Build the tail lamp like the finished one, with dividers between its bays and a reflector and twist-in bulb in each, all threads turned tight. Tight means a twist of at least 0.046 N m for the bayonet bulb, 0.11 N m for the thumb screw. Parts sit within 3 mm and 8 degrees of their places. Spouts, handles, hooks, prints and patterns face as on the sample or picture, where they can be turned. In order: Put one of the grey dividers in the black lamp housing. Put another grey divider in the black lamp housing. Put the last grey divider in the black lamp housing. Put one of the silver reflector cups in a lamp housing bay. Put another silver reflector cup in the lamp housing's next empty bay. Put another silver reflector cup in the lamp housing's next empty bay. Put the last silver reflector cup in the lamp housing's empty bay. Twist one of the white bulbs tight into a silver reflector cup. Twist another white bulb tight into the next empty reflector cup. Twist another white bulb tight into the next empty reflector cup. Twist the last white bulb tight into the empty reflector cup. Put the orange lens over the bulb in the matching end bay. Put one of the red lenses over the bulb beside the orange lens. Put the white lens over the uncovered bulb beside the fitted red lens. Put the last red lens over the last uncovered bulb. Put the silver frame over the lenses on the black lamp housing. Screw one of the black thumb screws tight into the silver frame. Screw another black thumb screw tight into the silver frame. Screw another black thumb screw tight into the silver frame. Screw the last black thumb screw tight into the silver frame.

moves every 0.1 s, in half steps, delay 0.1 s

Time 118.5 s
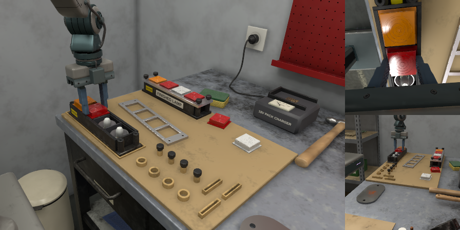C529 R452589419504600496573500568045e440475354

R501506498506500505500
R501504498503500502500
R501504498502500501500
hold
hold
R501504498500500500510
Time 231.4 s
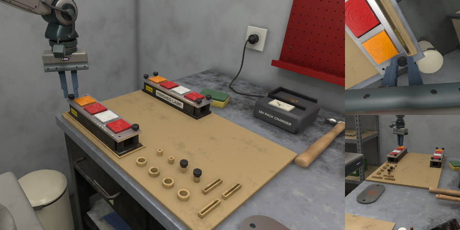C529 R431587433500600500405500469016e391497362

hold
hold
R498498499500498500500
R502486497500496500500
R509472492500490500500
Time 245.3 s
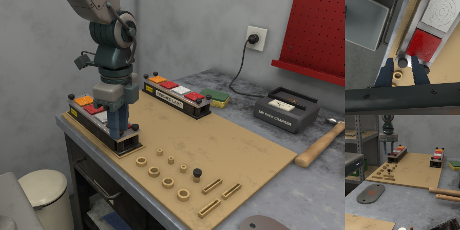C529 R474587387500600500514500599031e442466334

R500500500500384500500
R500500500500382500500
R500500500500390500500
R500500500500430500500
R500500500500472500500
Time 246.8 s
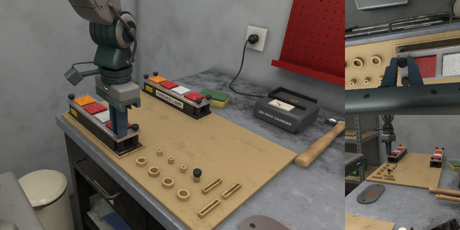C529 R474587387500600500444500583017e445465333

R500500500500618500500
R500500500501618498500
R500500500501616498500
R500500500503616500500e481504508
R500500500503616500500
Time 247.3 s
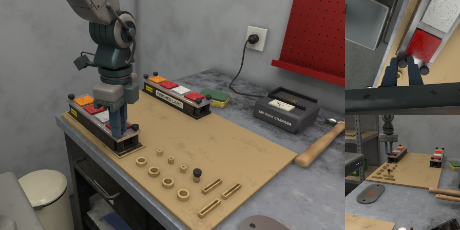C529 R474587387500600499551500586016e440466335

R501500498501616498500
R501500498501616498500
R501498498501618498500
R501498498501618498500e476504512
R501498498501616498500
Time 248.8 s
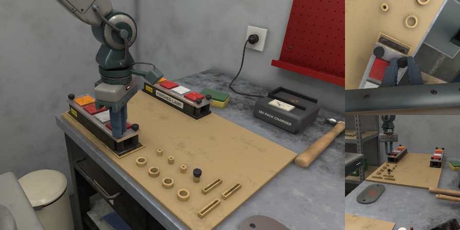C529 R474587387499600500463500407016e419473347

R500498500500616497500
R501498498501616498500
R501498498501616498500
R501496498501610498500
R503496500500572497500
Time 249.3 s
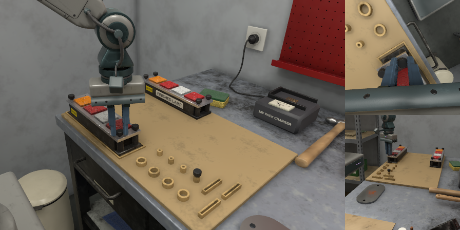C529 R474587387499600500401499483016e405484356

hold
R501496498501504498500
hold
hold
R500496500500500500514
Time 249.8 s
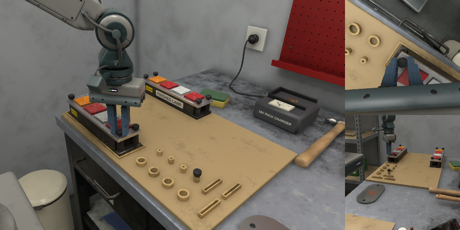C529 R474587387500600500401500515016e401488359

hold
hold
hold
R501502498498492499500
R501500498498454499500
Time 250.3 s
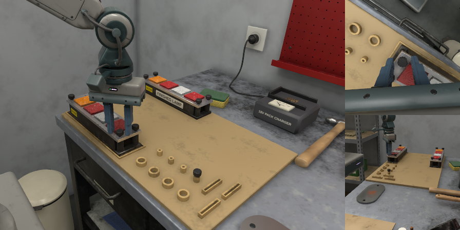C529 R474587387500600500401500515030e401488359

R500500500500412500500e532464472
R500498500499388502500
R500500497499384502500
R500498500499384502500
R500498500499384502500
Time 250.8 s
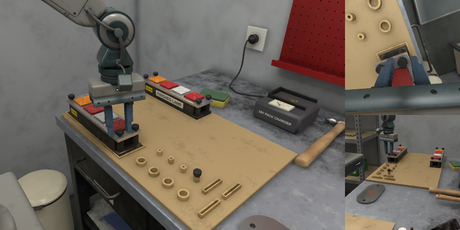C529 R474587387500600500415500447030e410479352

R500498500499384502500e550468468
R500500500500384500500
R500500500500384500500
R500500500499384502500
R500500500497384500500e539486479
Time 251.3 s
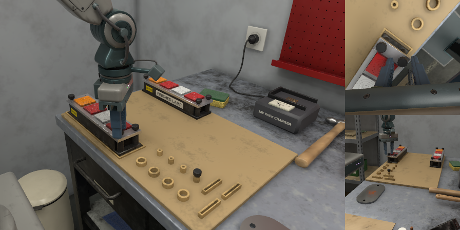C529 R474587387500600500502500400030e423471343

R500500500497384500500
R500500500500384500500
R500500500499384502500
R498500499499384502500e524492488
R499500502500384500500
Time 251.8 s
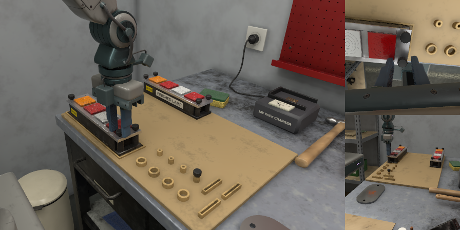C529 R474587387500600500591500459030e434467338

R500500500500384500500
R501500498499384502500
R501500498497384500500
R500500500498382499500e512498494
R500500500500382500500
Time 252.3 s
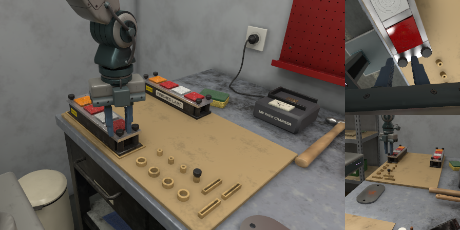C529 R474587387500600500588500548030e439466336

R498500499499384502500
R500500500499384502500
R500500500500384500500
R500500500500384500500
R500500500500384500500e508500496
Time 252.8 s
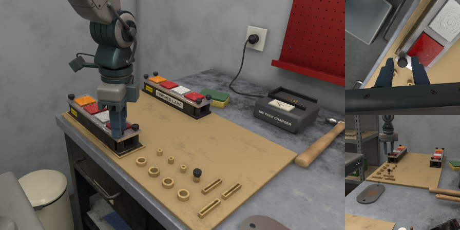C529 R474587387500600500504500600030e443466334

R500500500499384502500
R500502500500390500500
R500500500500428500500
hold
hold
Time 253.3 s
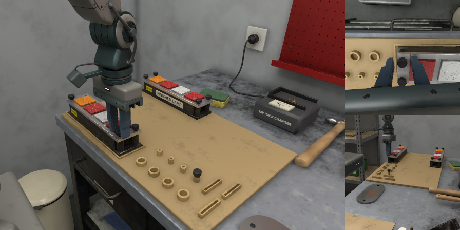C529 R474587387500600500423500564030e445465333

R500500500500500500480
hold
hold
R500500500
R500500500500508500500
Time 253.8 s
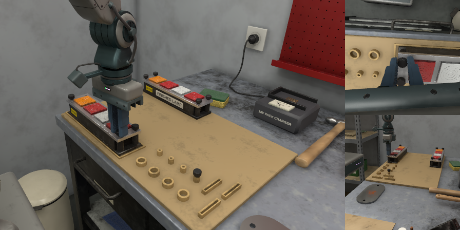C529 R474587387500600500422500562017e446465332

R500500500500546500500
R500500500500588500500
R500500500500612500500
R500500500501616498500e482502507
R500500500501616498500
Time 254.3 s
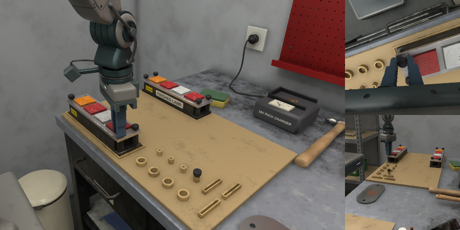C529 R474587387500600500462500592017e444465333

R500500500501616498500
R501500498502618501500
R501500498503618500500
R501500498501616498500e480502510
R501500498500616500500
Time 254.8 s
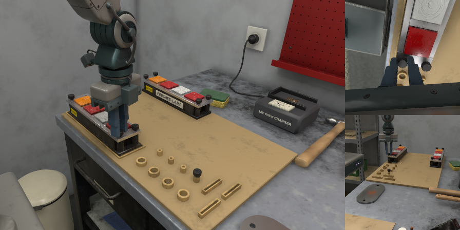C529 R474587387500600500560500580017e441466335

R501500498500616500500
R501500498500618500500
R501500498501618498500e474506511
R501500498501616498500
R501500498501616498500
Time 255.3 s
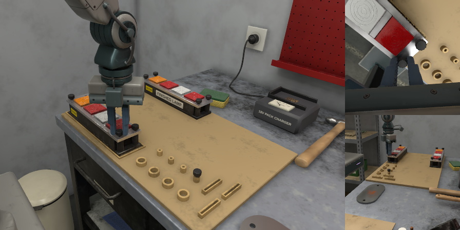C529 R474587387500600500600500490017e436467337

R501500498500616500500
R501500498500616500500e464510520
R501500498500616500500
R501500498501618498500
R501500498501616498500e455518523
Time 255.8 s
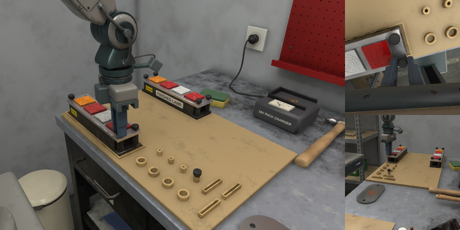C529 R474587387500600500543500410017e428469342

R501500498501616498500
R501500498501616498500
R501500498501616498500
R501500498501616498500e441538538
R501498498501618498500
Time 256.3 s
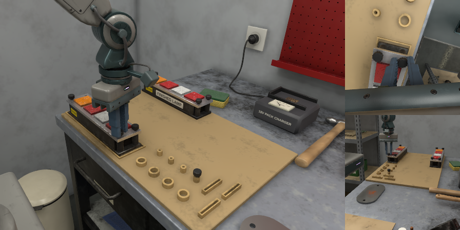C529 R474587387500600500445500416017e416475348

R501498498500618497500
R503498500500616497500
R503498500501608498500
R503498500501570498500
R501498498500528497500
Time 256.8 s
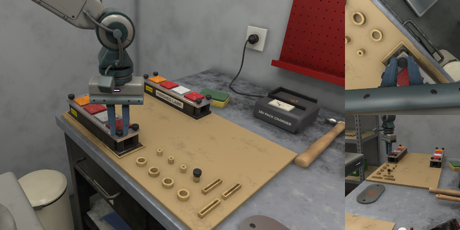C529 R474587387499600500400499502017e403486358

hold
hold
R501498498500500500514
hold
R500500500
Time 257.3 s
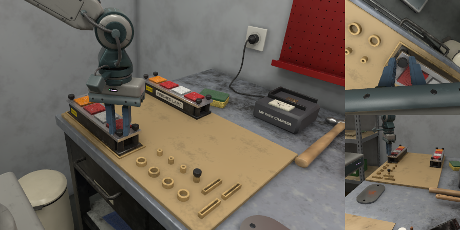C529 R474587387500600500401500515031e401488359

hold
R500500500500492500500
R500500500500454500500
R500500500499412502500
R501498498497388500500e544456466
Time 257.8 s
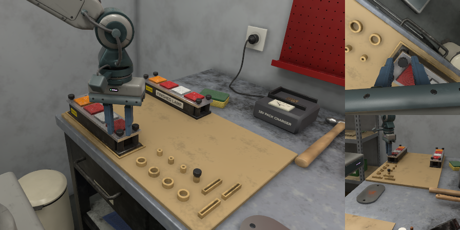C529 R474587387500600500400500503031e402486358

R501498498499384502500
R499498502500384500500
R500500500500384500500
R500500500499384502500e550468468
R500498500497384500500
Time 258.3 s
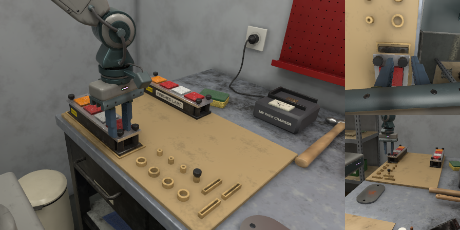C529 R474587387500600500444500417031e416475348

R500498500499384502500
R500500500499384502500
R501500498499384502500e540484478
R500500500500384500500
R498500499500384500500
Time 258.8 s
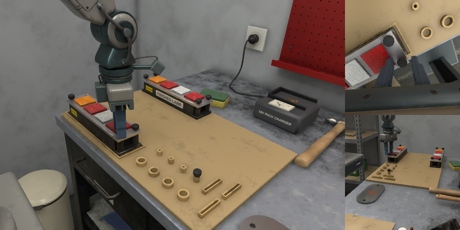C529 R474587387500600500551500414031e430468340

R500500500499384502500
R500500500497384500500e523494490
R499500502498384499500
R498500499500384500500
R501500498499384502500
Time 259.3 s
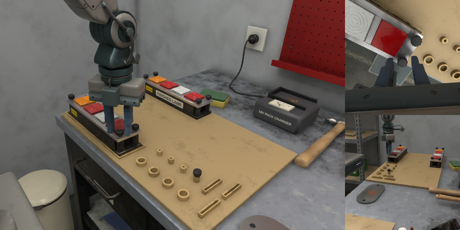C529 R474587387500600500599499489031e435467337

R501500498499384502500
R499500502499384502500e512498494
R498500499500384500500
R500500500500384500500
R500500500500384500500
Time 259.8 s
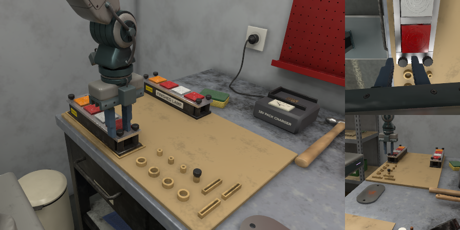C529 R474587387500600500561500579031e440466335

R500500500500382500500
R500500500498382499500
R500500500498384499500e508498499
R500500500499384502500
R498502499499392502500
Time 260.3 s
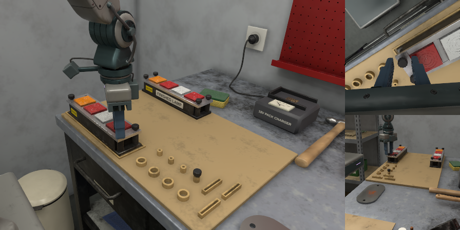C529 R474587387501600500463500593031e444466333

R501500498500430500500
R500500500500470500500
hold
R500500500500500500480
hold
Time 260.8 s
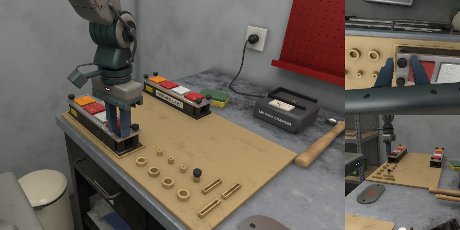C529 R474587387500600500421500562031e446465333

hold
hold
R500500500500508500500
R500500500500546500490
R500500500500588500500
R500500500502612501500e484502505
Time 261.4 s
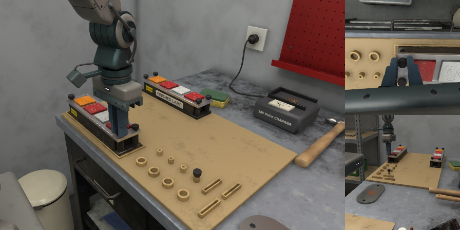C529 R474587387500600500436500577016e445465333

R500500500503616500500
R500500500501616498500
R501500498500616500500
R501500498500618500500
R501500498501618498500
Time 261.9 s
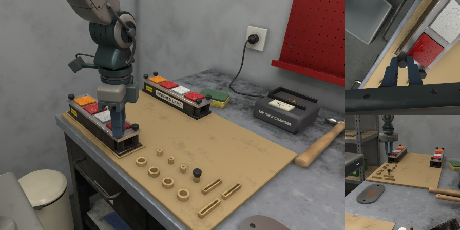C529 R474587387500600500522500598016e442466334

R501498498501616498500e481502508
R502498497501616498500
R502498497501616498500
R502498497501618498500
R502498497501618498500e474506511
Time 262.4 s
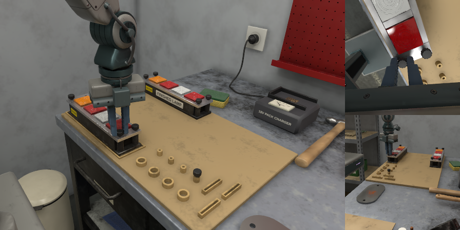C529 R474587387500600500595500531016e438466336

R501498496500616500500
R500498497500616500500
R500498497501616498500
R500498497501618498500e464510518
R500498497501618498500
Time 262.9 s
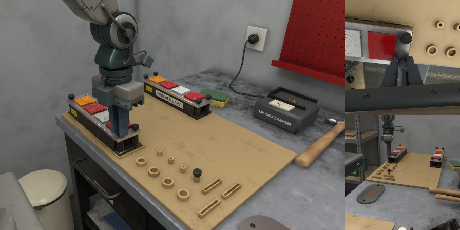C529 R474587387500600500576500435016e432468339

R501498498500616500500
R500498500500616500500
R500498500501616498500e449522527
R500498500501616498500
R500498500501616498500
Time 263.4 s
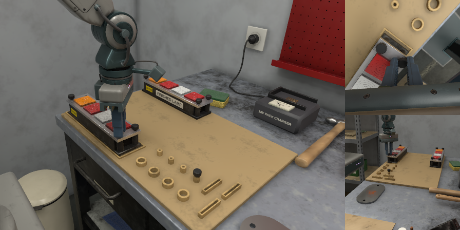C529 R474587387500600500483500401016e421472345

R500498500501616498500e442536533
R500498500501616498500
R500498500501616498500
R502498501500616497500
R502498501500610497500
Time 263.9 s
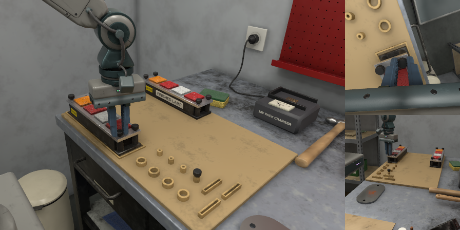C529 R474587387499600500407499464016e408481354

R502498501500572497500
hold
R500498500501504498500
hold
R500498500501500498515
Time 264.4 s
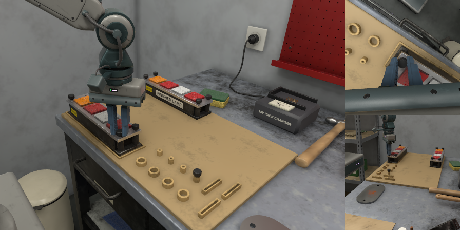C529 R474587387499600500401500515016e401488359

hold
hold
hold
R501500498500492500500
R501498498500454500500
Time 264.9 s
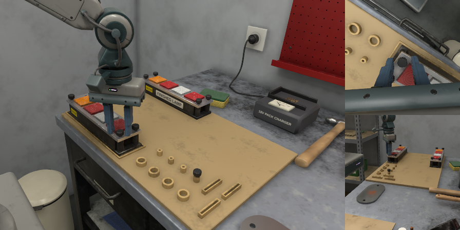C529 R474587388500600500401500515031e401488359

R501498498499412502500e532464474
R501500498499388502500
R500500500497384500500
R500498500500384500500
R500498500500384500500
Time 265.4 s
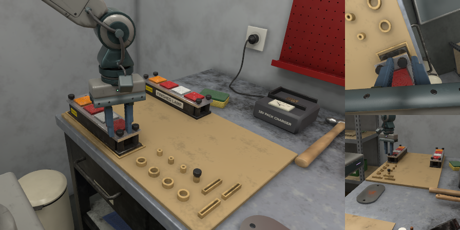C529 R474587387500600500415500447031e410479353

R500500500499384502500
R500500500497384500500e548474471
R500498500499384502500
R498498499499384502500
R500500500500384500500e540484478
